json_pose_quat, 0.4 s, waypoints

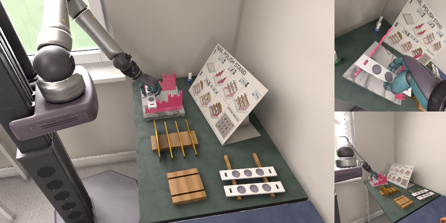R 411 174 840, 0 1 -100, 97 -24 0, 35, tips 15 22 124, 23 72 125, 6 72 125, -10 43 56, -22 42 51. Base. Camera 156 -725 1544, 27 70 -67, 93 -38 -3
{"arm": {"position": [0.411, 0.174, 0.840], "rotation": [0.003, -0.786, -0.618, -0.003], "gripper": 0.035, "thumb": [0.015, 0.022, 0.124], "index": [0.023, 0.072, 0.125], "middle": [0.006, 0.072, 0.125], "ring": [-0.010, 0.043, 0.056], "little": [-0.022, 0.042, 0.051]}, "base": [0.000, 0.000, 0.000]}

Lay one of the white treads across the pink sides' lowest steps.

{"arm": {"position": [0.410, 0.174, 0.827], "gripper": 0.021, "thumb": [0.016, 0.036, 0.121], "index": [0.023, 0.065, 0.123], "middle": [0.006, 0.066, 0.123], "ring": [-0.010, 0.042, 0.057], "little": [-0.021, 0.041, 0.052]}, "base": [-0.001, 0.000, 0.000]}
